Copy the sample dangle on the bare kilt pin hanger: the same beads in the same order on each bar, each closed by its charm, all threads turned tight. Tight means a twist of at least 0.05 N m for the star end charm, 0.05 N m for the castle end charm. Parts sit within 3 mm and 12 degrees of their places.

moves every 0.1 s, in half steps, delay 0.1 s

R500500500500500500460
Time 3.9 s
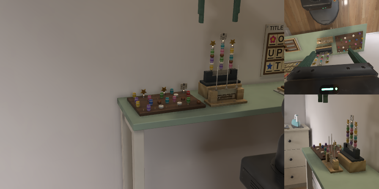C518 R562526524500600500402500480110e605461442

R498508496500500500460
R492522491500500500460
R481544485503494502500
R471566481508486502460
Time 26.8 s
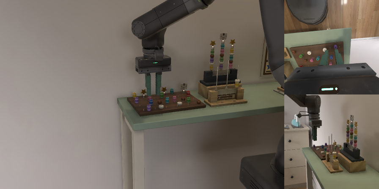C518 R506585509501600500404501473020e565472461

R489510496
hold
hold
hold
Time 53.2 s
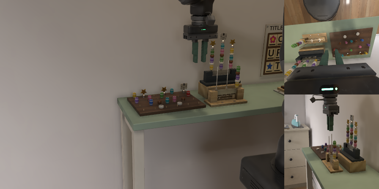C518 R547562532501600500404501474020e590464459

R402538490
R402542490
R402542490
R405542489501500503500
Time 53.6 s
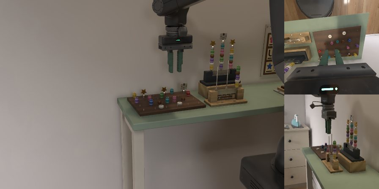C518 R523572530501600500404501474020e574470467

R406544490
R406546490
R411544491
R423542490
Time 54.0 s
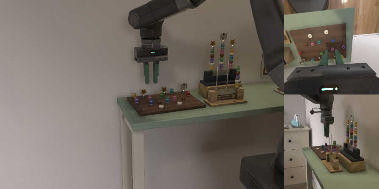C518 R504581528501600500404501474020e562476470

R446534494
R470522497
R488508498
hold
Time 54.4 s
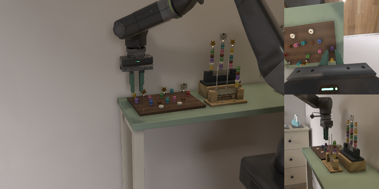C518 R493588527500600500404500474020e552482473

hold
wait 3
R504498498
hold
hold
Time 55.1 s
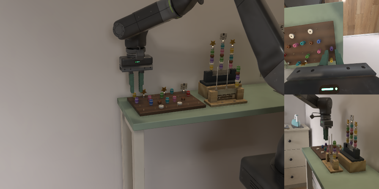C518 R493588527500600500404500474020e552482473

R503498499
hold
R503500499
R503508499
R503518499
R503528499
R504532498
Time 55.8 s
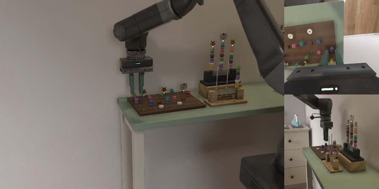C518 R493590527500600500404500474020e551483473

R501524498
R501510498500500500488
R501502498
R503500499
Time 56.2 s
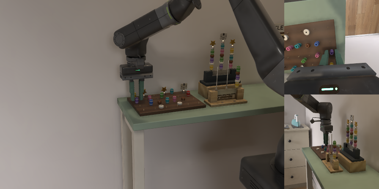C518 R493595527500600500404500474020e549485474

R503500499
hold
hold
hold
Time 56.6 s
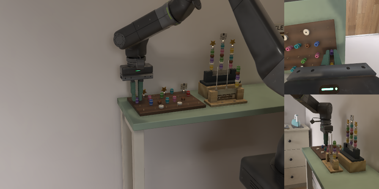C518 R493596527500600500404500474012e549485475

hold
R510484499
R525468500
R552452502
R574446503
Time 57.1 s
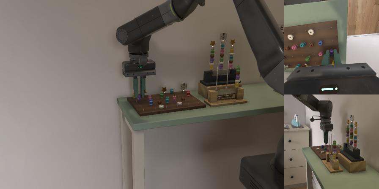C518 R497591527500600500404500473012e552483474

R585442505
R587444506
R588448507
R589450505
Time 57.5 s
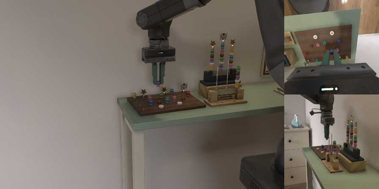C518 R515579529500600500404500474012e566474470

R589450505
R591450506
R593452507
R591452506
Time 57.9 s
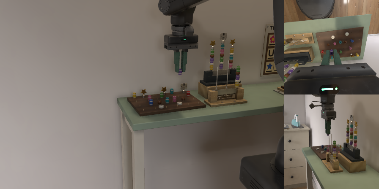C518 R535568530500600500404500474012e581467464

R591456506
R594458505
R596462506
R596464506
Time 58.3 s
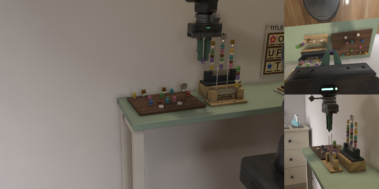C518 R555559532499600500404499473012e593464457

R593476507
R586488507
R559504506
R529516502
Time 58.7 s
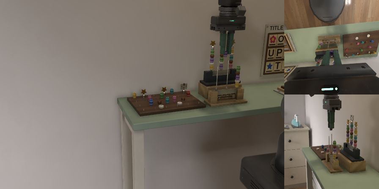C518 R575554533499600500404499474012e600462451

R511514501
hold
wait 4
R498500499
hold
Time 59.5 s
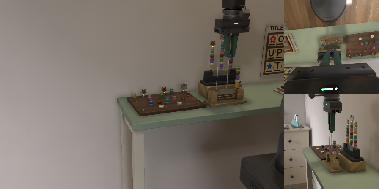C518 R577557534500600500404500474012e601462452

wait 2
R500500500
R500504500
R500506500
R501508498
